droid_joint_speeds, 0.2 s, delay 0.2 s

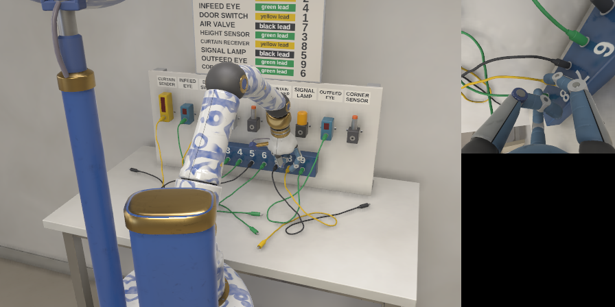R joints 22 32 -6 90 4 40 -1, 576 -258 104, 26 -14 -95, 84 -45 30, 28, tips 0 28 103, 17 9 147, -17 9 147. Torso joints 510. Base. Camera -794 -107 781, 91 2 -41, 1 -100 -2

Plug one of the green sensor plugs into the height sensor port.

[-0.58, -0.23, -0.46, 0.40, -0.11, 0.19, 1.43, 0.80, 0.000, 0.000, 0.000, 0.000, 0.000, 0.000, 0.000, 0.000, 0.000, 0.000, 0.000, 0.000, 0.00]
